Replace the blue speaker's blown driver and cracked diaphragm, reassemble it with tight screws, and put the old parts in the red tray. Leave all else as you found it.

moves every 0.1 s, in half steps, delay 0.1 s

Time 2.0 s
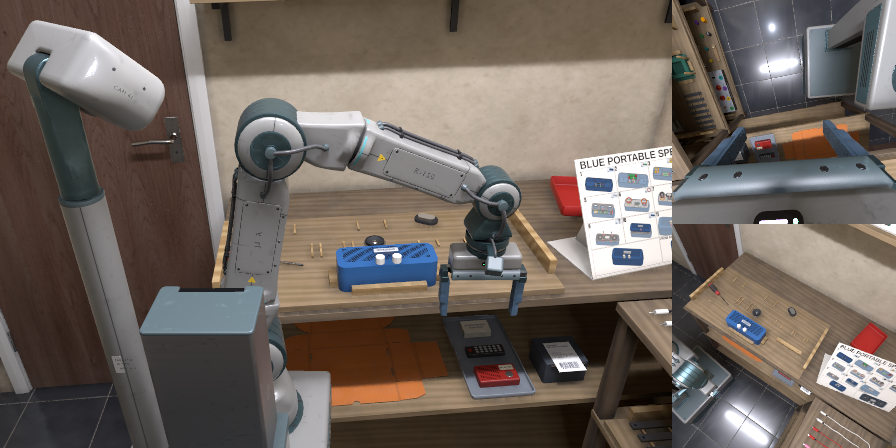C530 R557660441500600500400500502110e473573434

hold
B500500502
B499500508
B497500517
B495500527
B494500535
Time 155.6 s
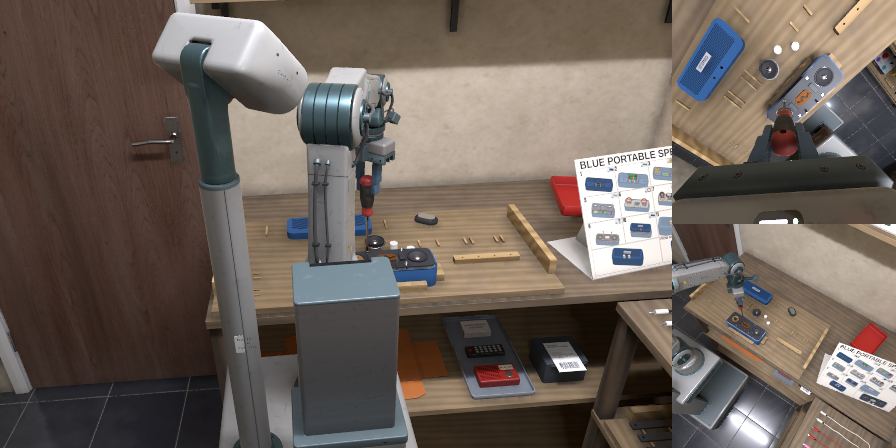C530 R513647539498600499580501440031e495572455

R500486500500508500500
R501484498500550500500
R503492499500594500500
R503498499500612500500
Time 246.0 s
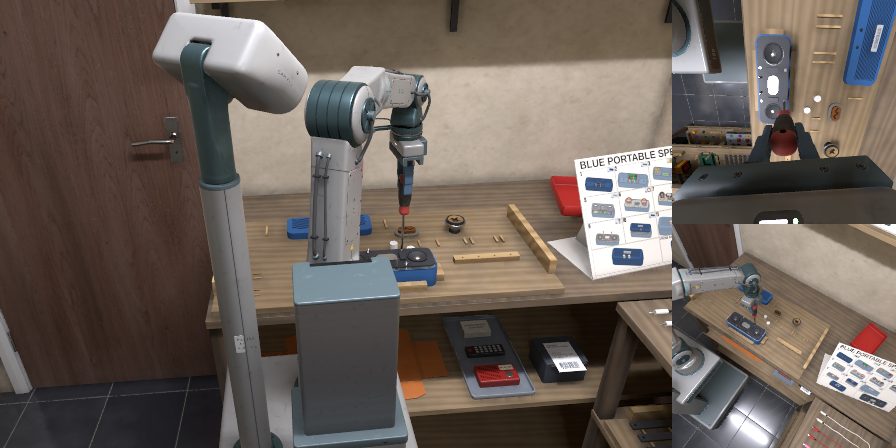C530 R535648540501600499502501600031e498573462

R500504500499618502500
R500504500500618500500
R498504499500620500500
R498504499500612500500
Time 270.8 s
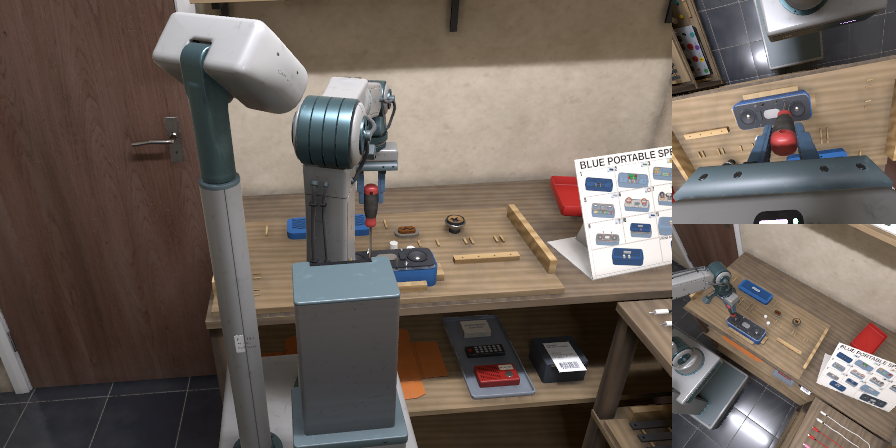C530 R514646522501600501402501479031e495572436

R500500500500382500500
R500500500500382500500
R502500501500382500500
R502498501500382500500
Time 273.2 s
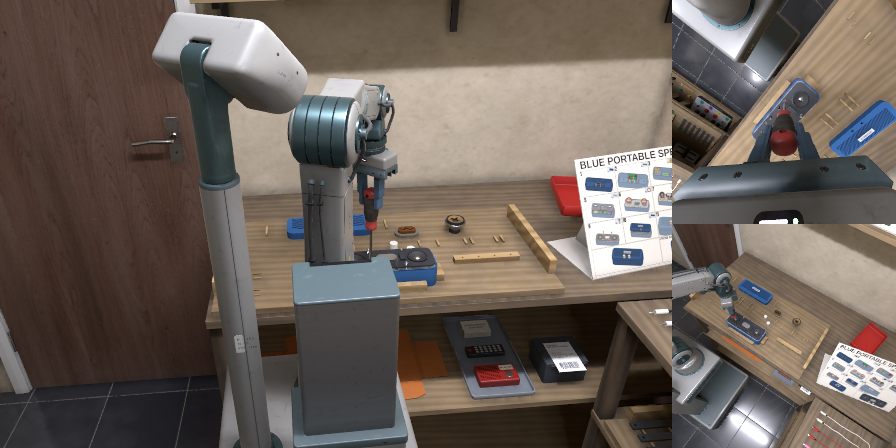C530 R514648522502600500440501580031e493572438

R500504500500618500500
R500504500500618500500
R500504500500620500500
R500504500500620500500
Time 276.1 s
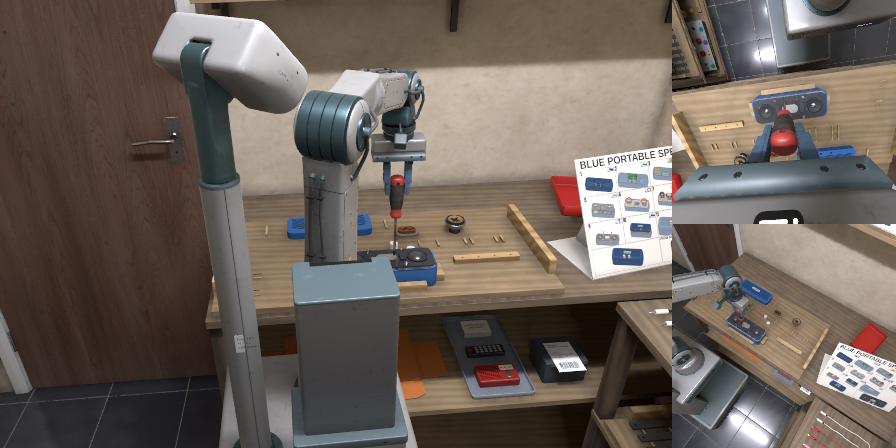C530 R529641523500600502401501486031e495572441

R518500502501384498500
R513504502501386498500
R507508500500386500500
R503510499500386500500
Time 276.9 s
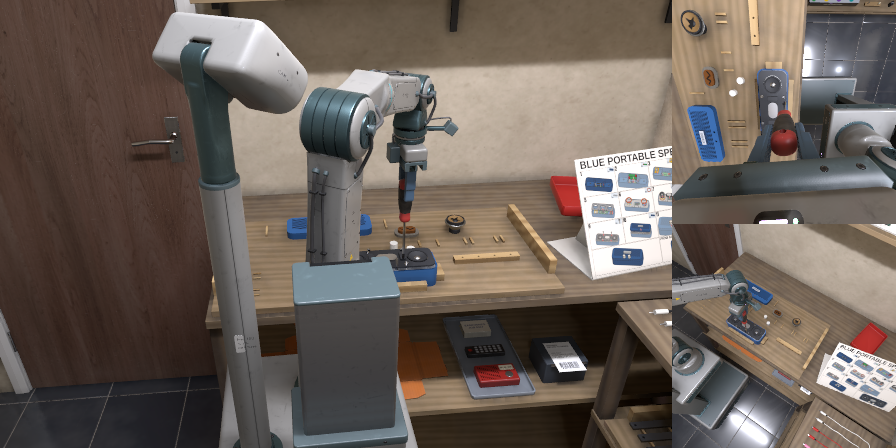C530 R534644524499600500533500406031e497572444

hold
hold
R508500503
R514502505502500501500
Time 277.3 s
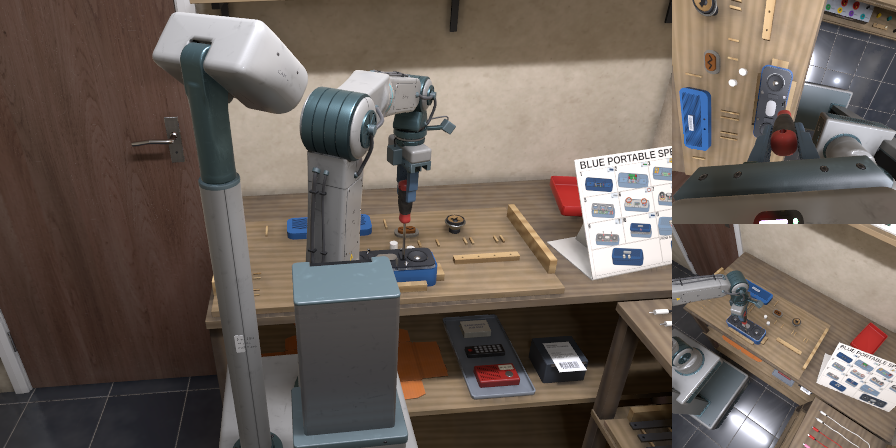C530 R534644524499600500537500407031e497572444

R512504503
R506506502
R500514500
R500520500500508500500
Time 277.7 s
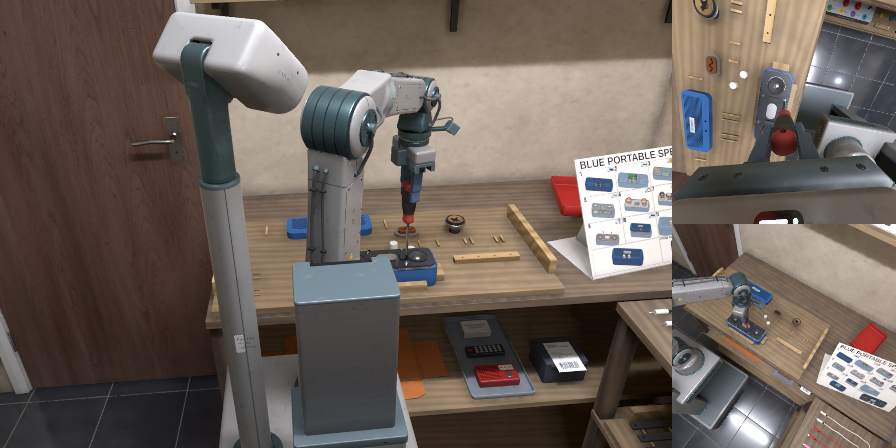C530 R536645524498600501537501407031e497572446

R500514500500550500500
R500506500500594500500
R500506500500616500500
R500506500500620500500
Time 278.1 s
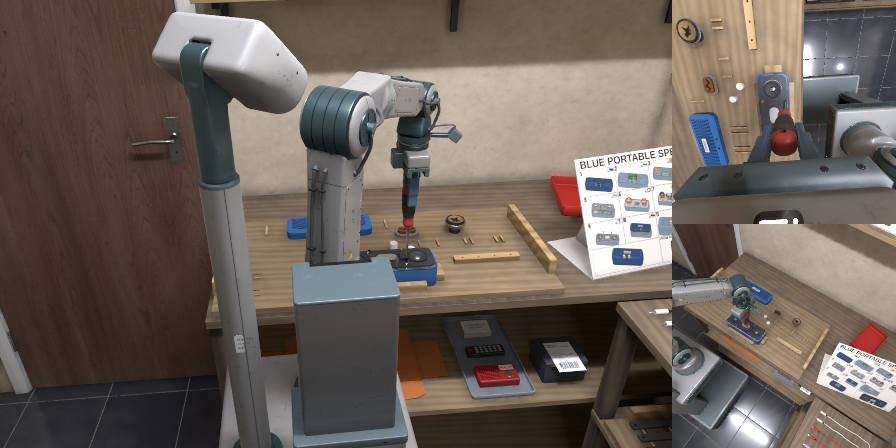C530 R536647524499600501491501400031e497572446

R500506500500620500500
R499506502500620500500
R501506503500622500500
R502506501500622500500
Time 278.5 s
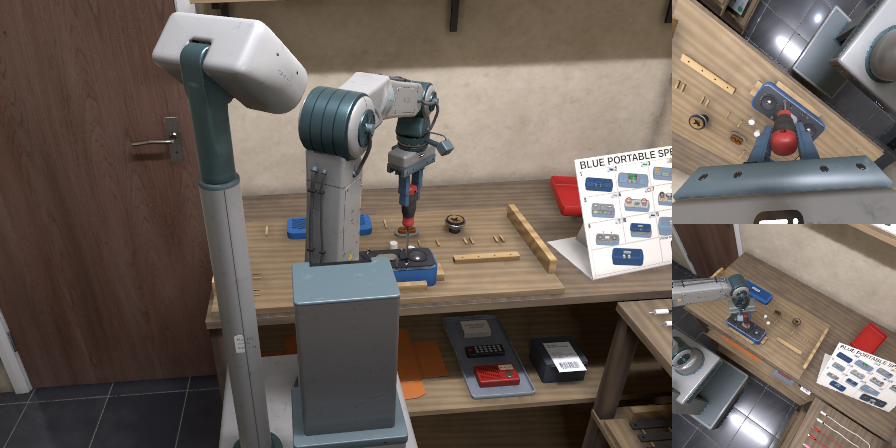C530 R536647524501600502417501444031e497572445

R502504501500620500500
R500504500500620500500
R500504500500620500500
R500504500500620500500
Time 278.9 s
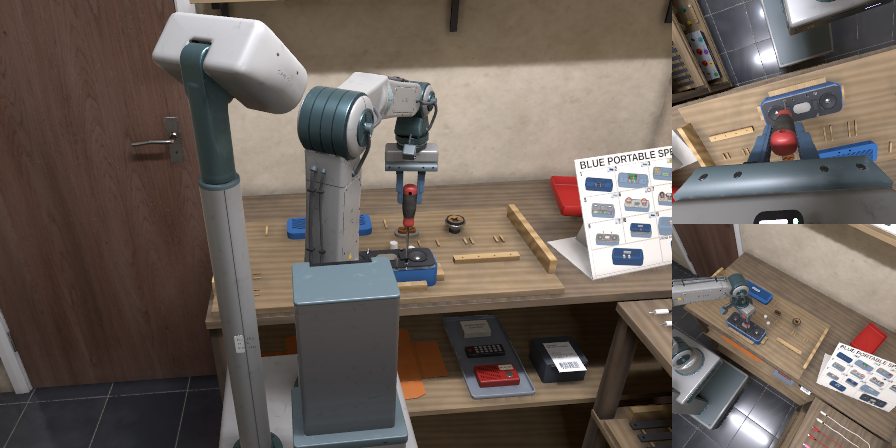C530 R536647524502600501405501531031e496572446

R499504502500620500500
R502504501500622500500
R502504501500622500500
R500504500500620500500
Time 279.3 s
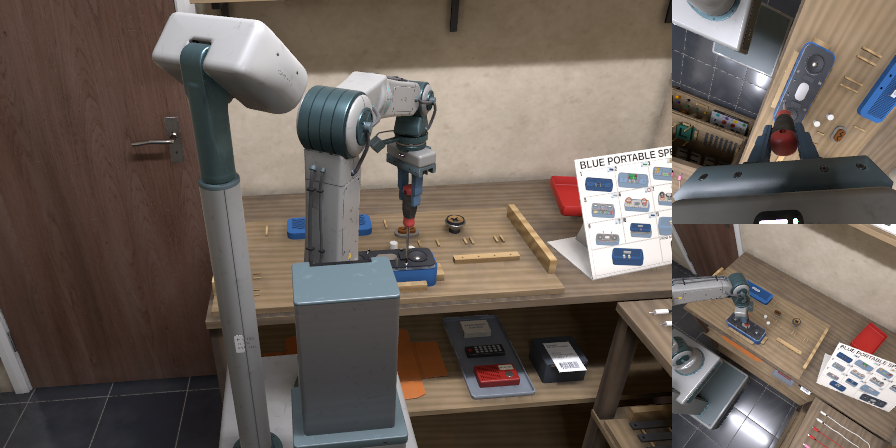C530 R536647524502600499455501589031e496572447

R500504500501620498500
R500504500501620498500
R502504501500620500500
R502504501500620500500
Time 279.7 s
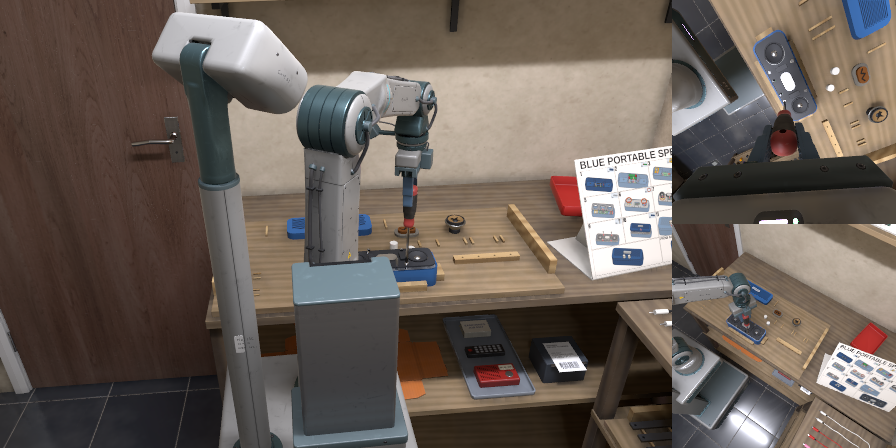C530 R536647524500600498551501586031e496572448

R500504500501620498500
R500504500501612498500
R500504500500572500500
hold
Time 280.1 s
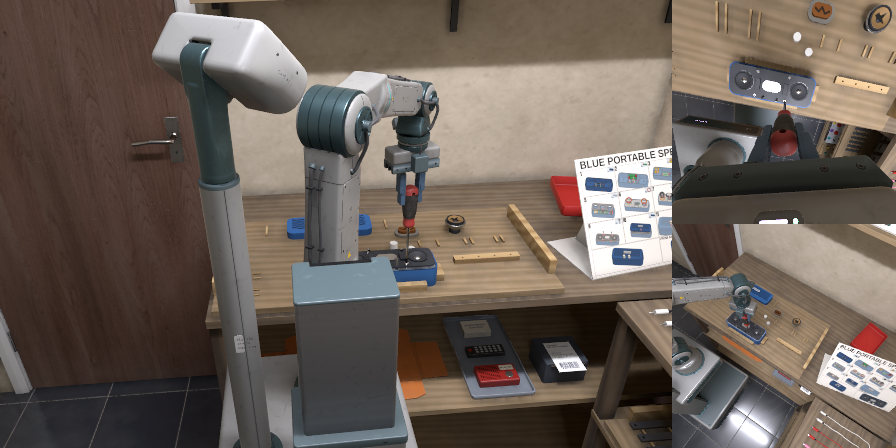C530 R536647524499600499598502521031e496572448

hold
hold
R500494500
R500484500500492500500
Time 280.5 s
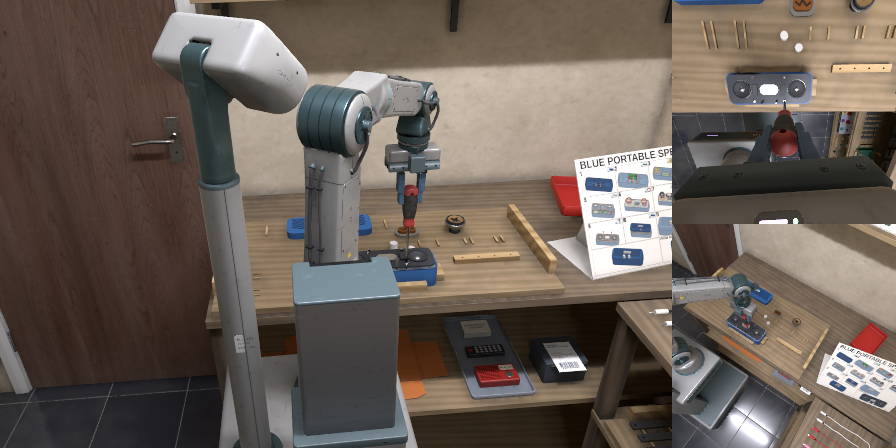C530 R536647524499600499599502516031e496572448

R500486500501452498500
R500494500501408498500
R500498500500388500500
R500498500500384500500
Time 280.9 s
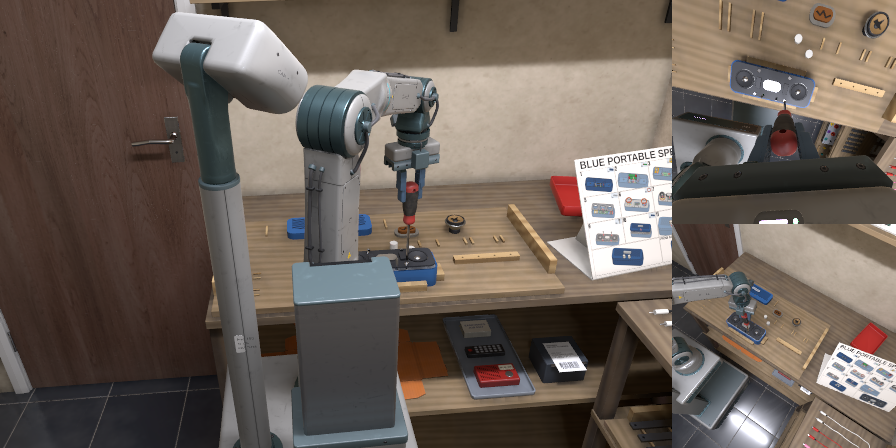C530 R536645524500600499581501558031e496572447

R500500500500382500500
R500500500500382500500
R502500501500384500500
R500500500500384500500
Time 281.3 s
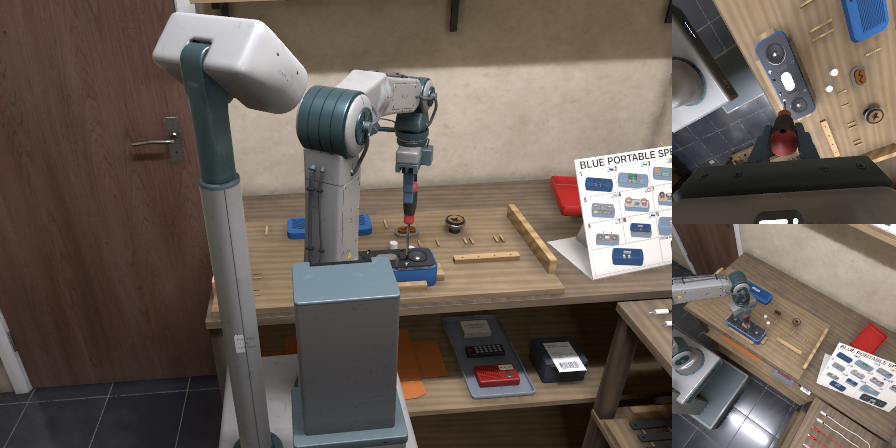C530 R536645524501600499518501598031e496572447

R500500500500382500500
R500500500500382500500
R500500500500382500500
R500498500500382500500
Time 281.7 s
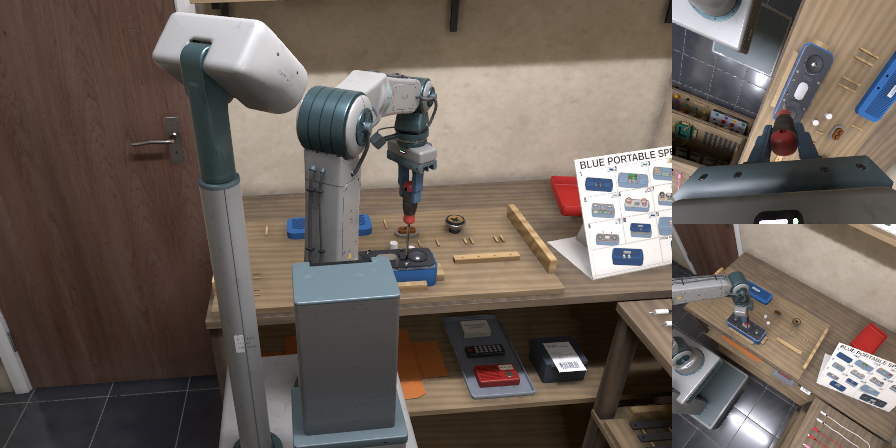C530 R536645524501600500427501569031e496572446

R500498500500384500500
R500500500501384498500
R500500500501382498500
R500500500500382500500
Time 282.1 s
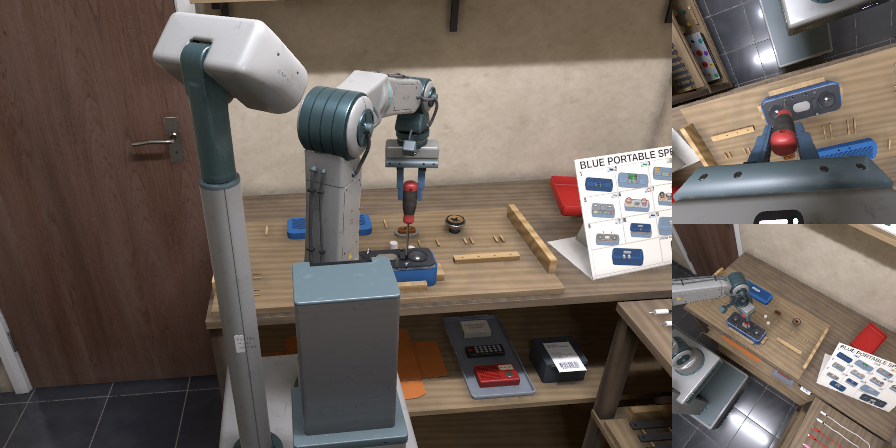C530 R536645524501600502401501488031e496572445

R500500500500382500500
R500500500500382500500
R498498499500384500500
R500498500500384500500
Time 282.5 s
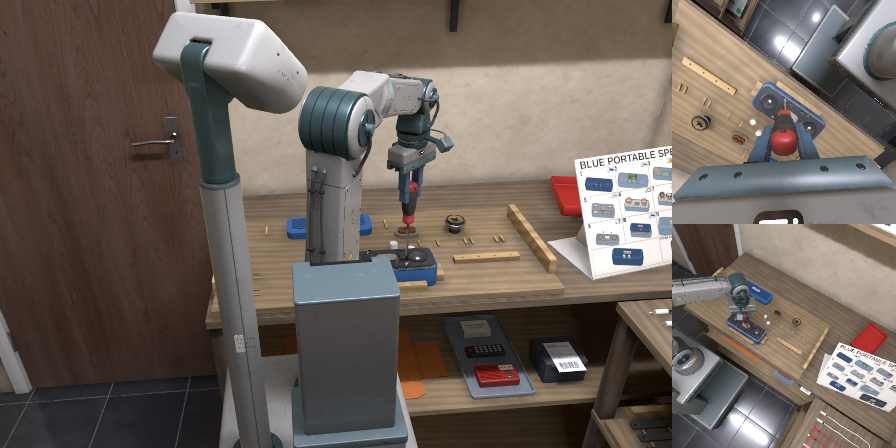C530 R536645524500600502438501422031e497572445

R500500500501382498500
R500502500501390498500
R500510500500432500500
R500518500499484502500
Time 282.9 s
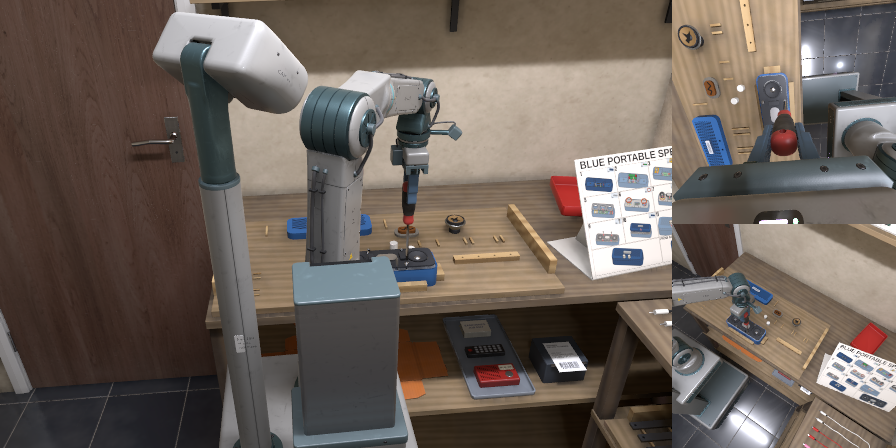C530 R536646524499600501525501403031e497572446

R500514500500544500500
R500506500500592500500
R502506501500614500500
R502506501500618500500
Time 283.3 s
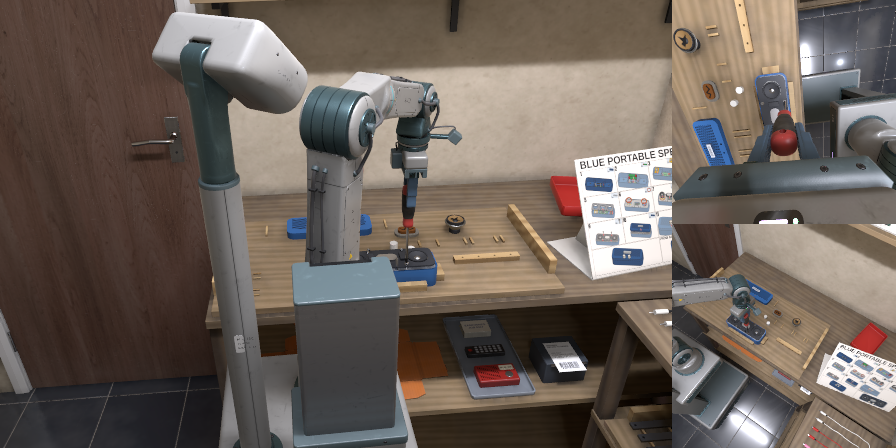C530 R536647524499600501484501401031e497572446

R500504500500620500500
R500504500500620500500
R500504500500620500500
R500504500500618500500
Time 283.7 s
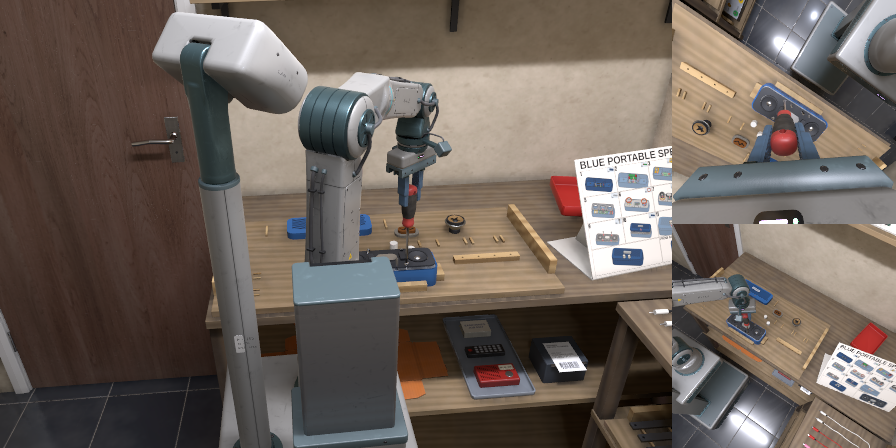C530 R536647524500600502413501450031e497572445

R502504501500618500500
R501504503500620500500
R502504501500620500500
R500504500500618500500
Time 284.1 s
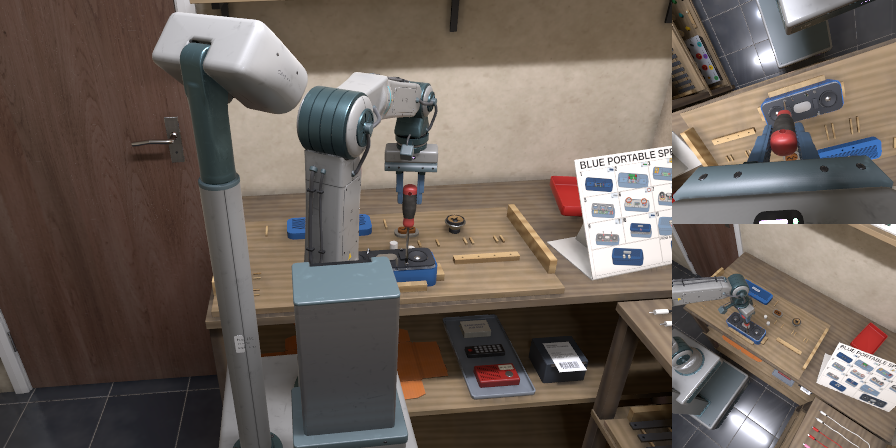C530 R536647524502600501406501535031e496572446

R500504500500620500500
R501504503500620500500
R502504501500618500500
R500504500500618500500
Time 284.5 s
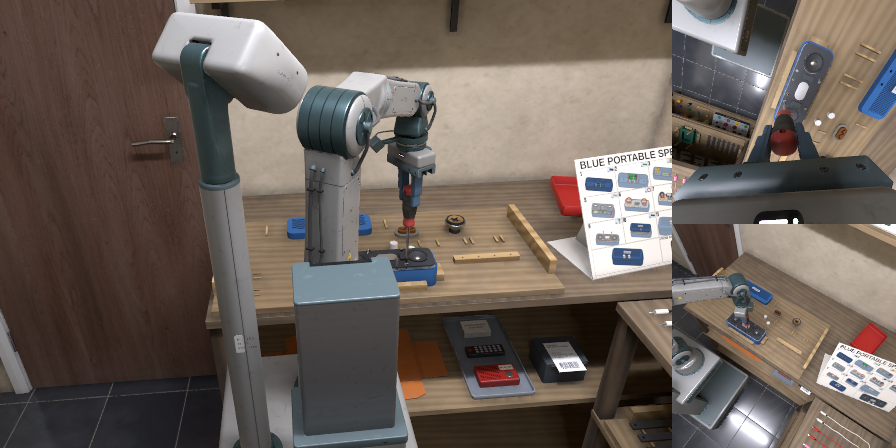C530 R536647524502600499458501591031e496572447

R500504500501620498500
R500504500500620500500
R502504501500620500500
R502504501500620500500
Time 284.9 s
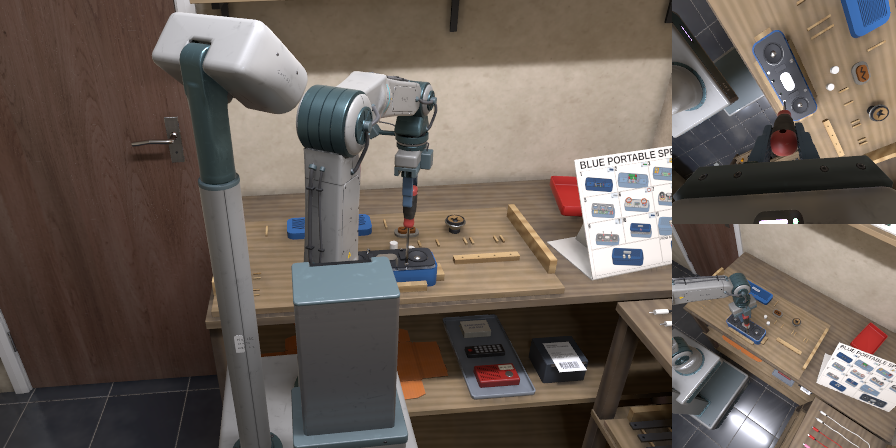C530 R536647524500600498553501585031e496572448

R500504500500618500500
R500504500501610498500
R499504502501570498500
R500504500500526500500
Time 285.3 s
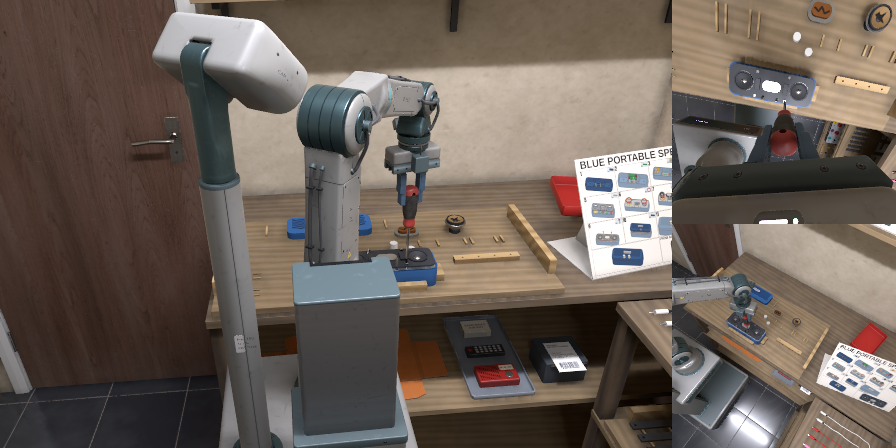C530 R536647524499600499598501520031e496572448

R502504501500506500500
hold
hold
R500494500
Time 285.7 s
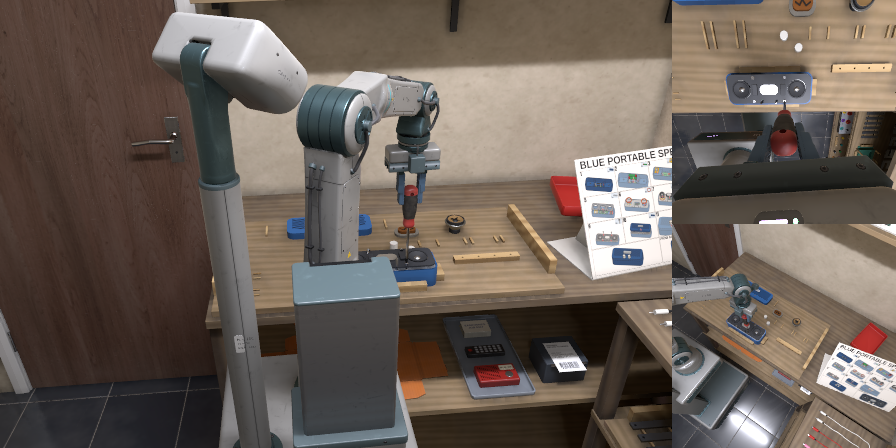C530 R536647524499600498599502516031e496572448

R500484500500492500500
R500486500501452498500
R500494500501408498500
R500498500500388500500
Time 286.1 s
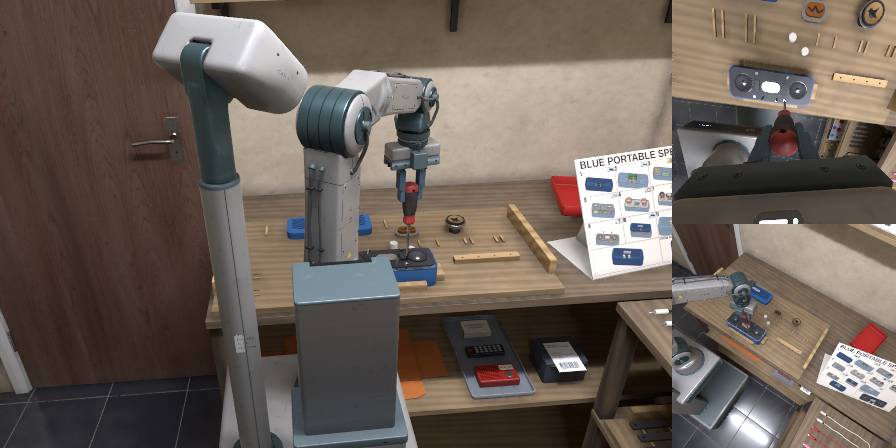C530 R536645524500600499587501549031e496572447

R500498500499384502500
R500500500500382500500
R500500500500382500500
R500500500500382500500
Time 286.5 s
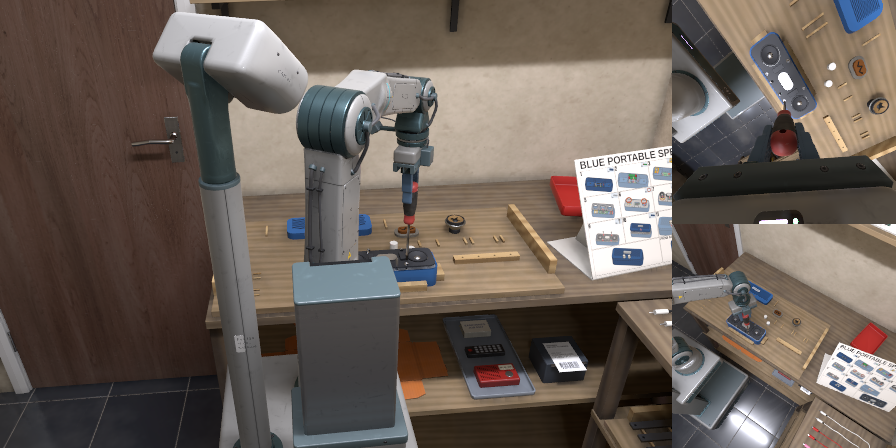C530 R536645524501600499529501596031e496572447

R502500501500382500500
R500500500500384500500
R500500500500384500500
R500500500500382500500
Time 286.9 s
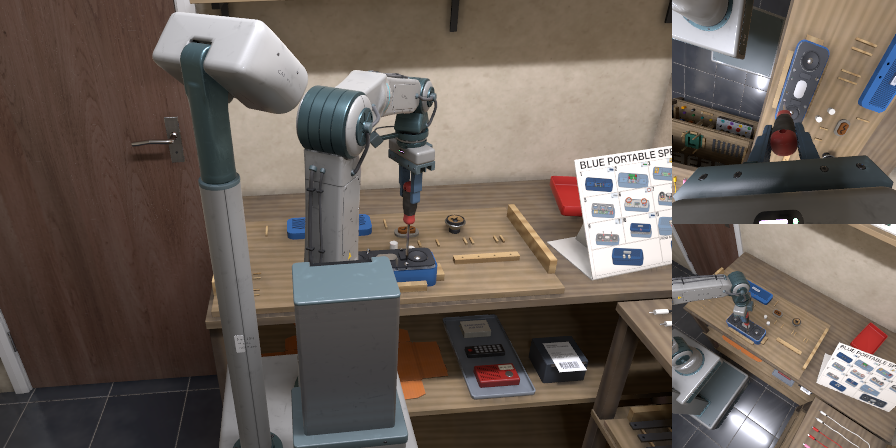C530 R536645524502600500444501583031e496572446

R500498500500382500500
R500498500500382500500
R500500500500384500500
R500500500500384500500
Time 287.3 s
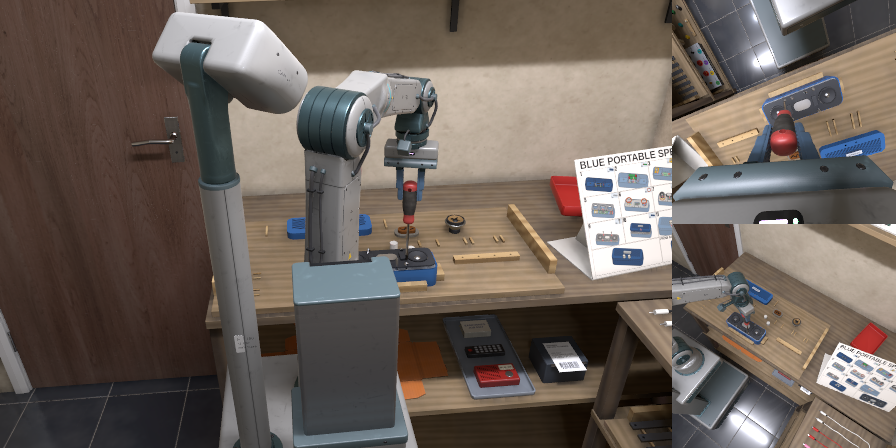C530 R536645524501600501400501510031e496572446

R500500500500382500500
R500500500500382500500
R500500500500382500500
R500498500502382501500
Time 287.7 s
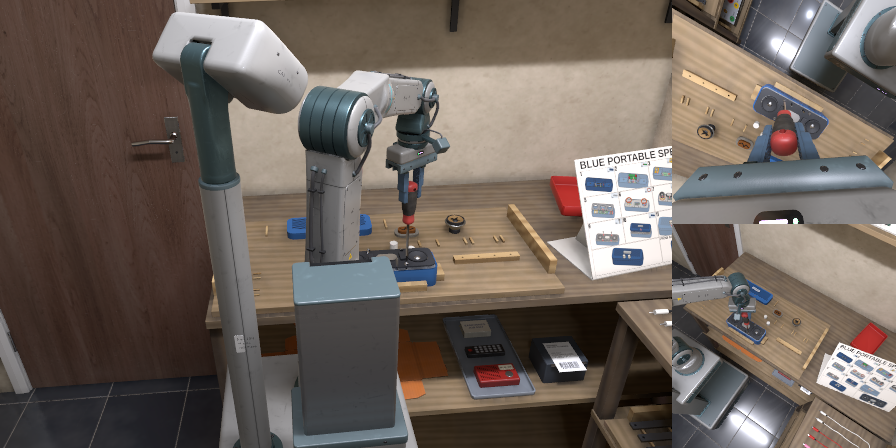C530 R536645524500600501438501422031e497572446

R500498500502384501500
R500500500501384498500
R500502500501390498500
R500510500500430500500
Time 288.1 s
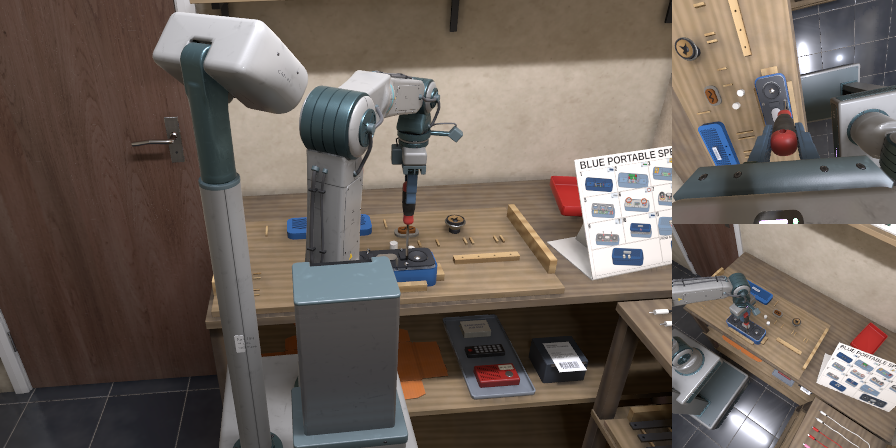C530 R536645524499600501518501402031e497572446

R500518500500484500500
R500514500500546500500
R500506500500592500500
R500504500500614500500
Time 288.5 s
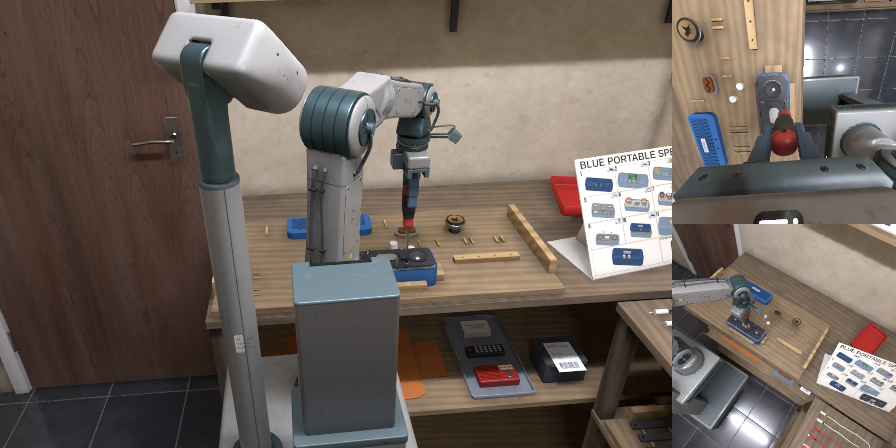C530 R536647524499600501494501400031e497572446

R500504500500618500500
R500504500500618500500
R500504500500620500500
R500504500500620500500
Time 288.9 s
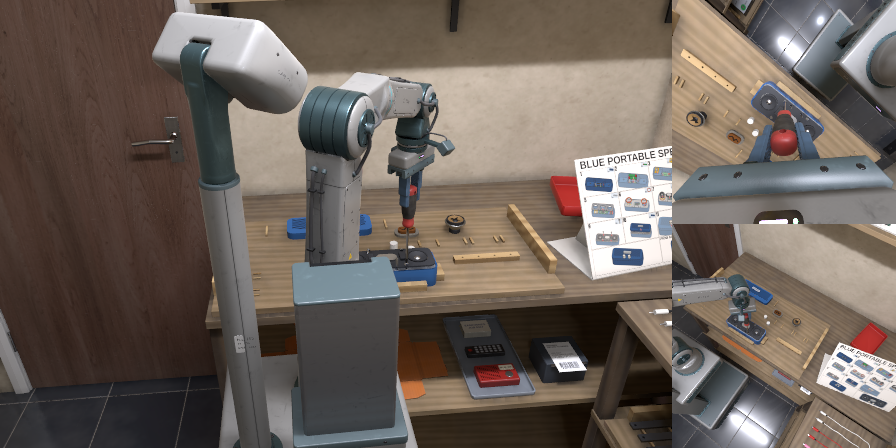C530 R536647524501600502419502441031e497572445

R502504501502620501500
R502504501500620500500
R501504503500618500500
R499504502500618500500
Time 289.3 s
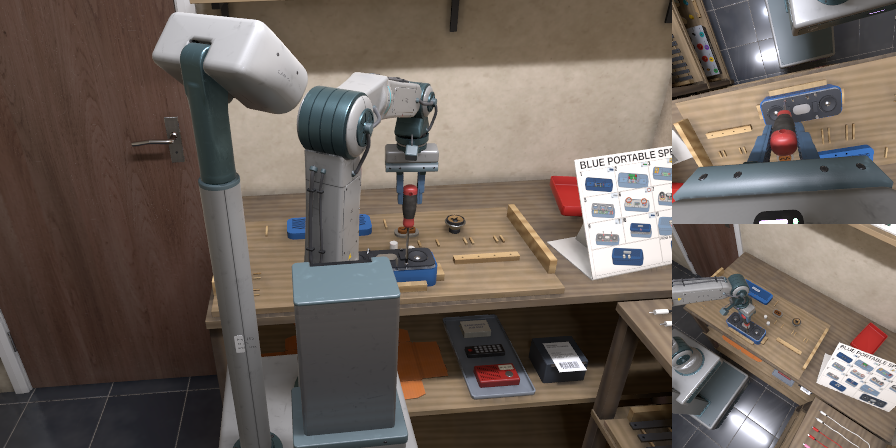C530 R536647524501600501401501514031e496572446

R500504500502620501500
R502504501502620501500
R501504503500618500500
R501504503500618500500
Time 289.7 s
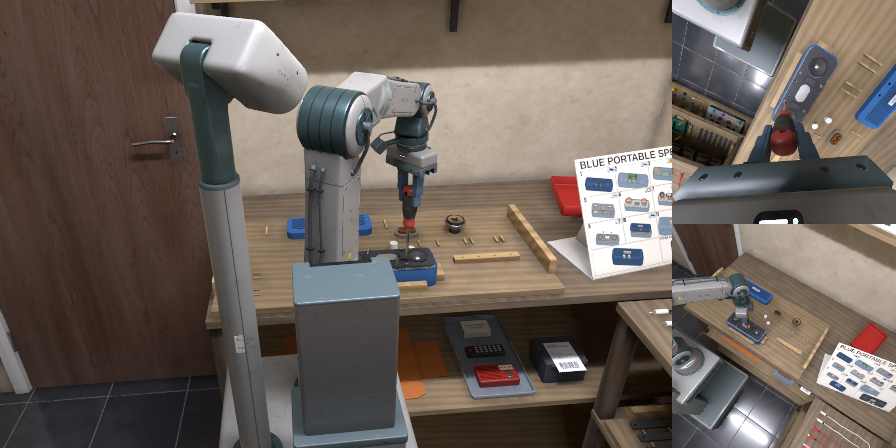C530 R536648524501600499457501590031e496572447

R500504500501620498500
R500504500501620498500
R502504501501620498500
R502504501500620500500
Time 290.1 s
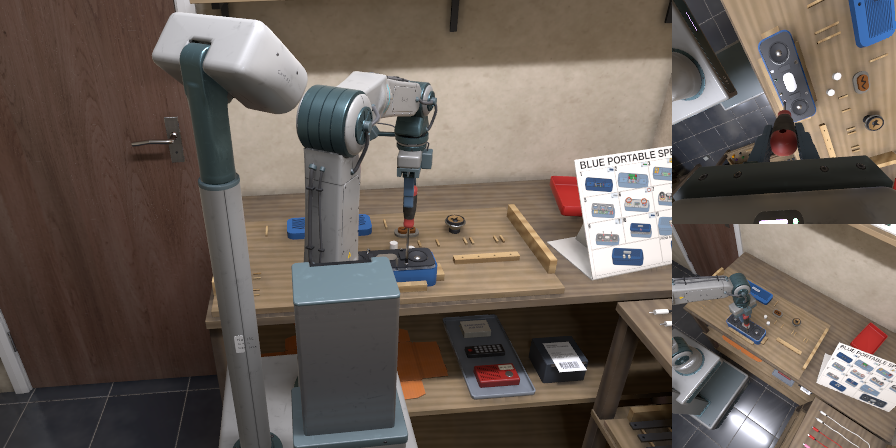C530 R536648524500600498533502595031e496572448

R502504501501620498500
R500504500499618497500
R500504500499610497500
R502504501500570500500
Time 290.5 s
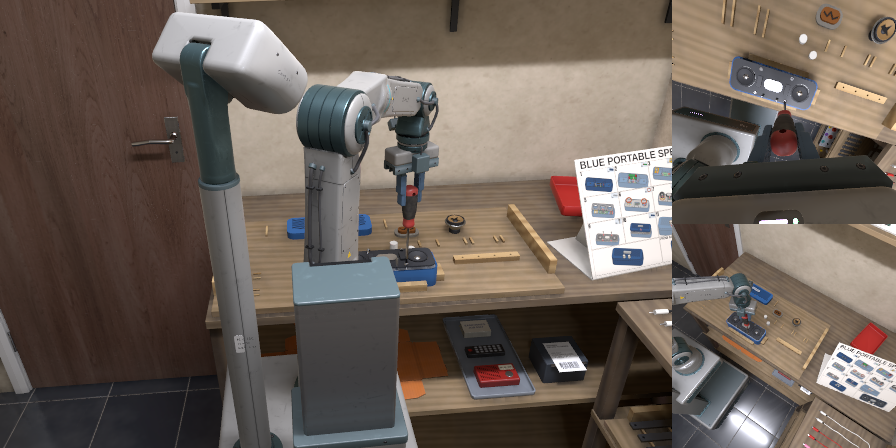C530 R536648524499600498593501536031e496572448

R503504499500528500500
hold
hold
R500494500
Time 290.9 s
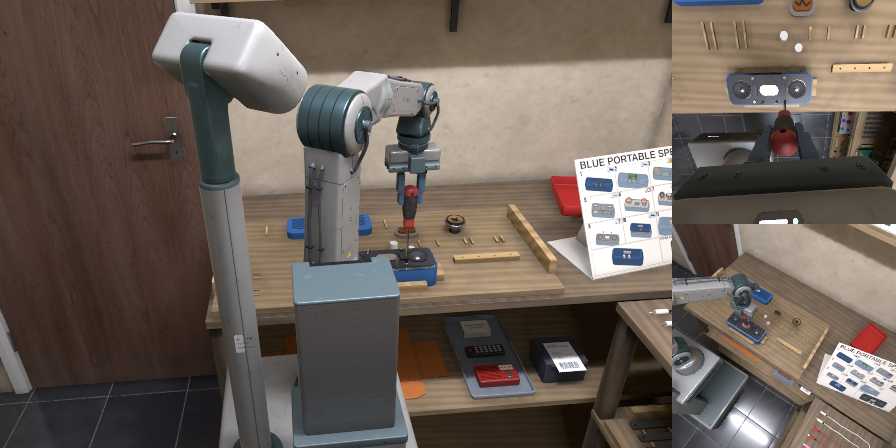C530 R536648524498600499599502515031e496572448

R500484500501492498500
R500486500501450498500
R500494500500406500500
R502498501500388500500
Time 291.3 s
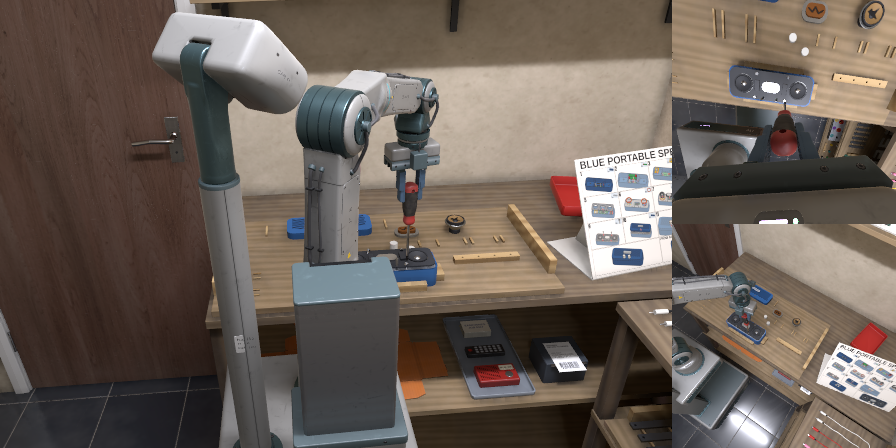C530 R536646524500600499587501549031e496572448

R501498498500384500500
R499500497500384500500
R500500500500384500500
R499500502500382500500
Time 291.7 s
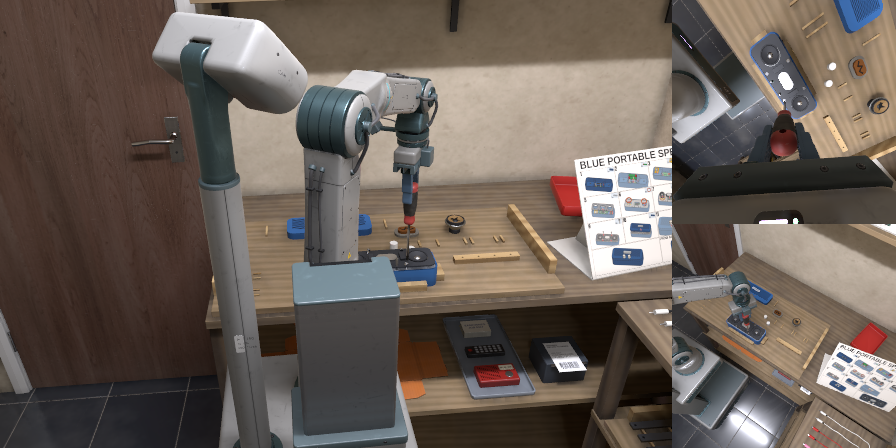C530 R536646524501600499529501596031e496572447

R500500500500382500500
R500500500500382500500
R500500500500382500500
R500500500500384500500
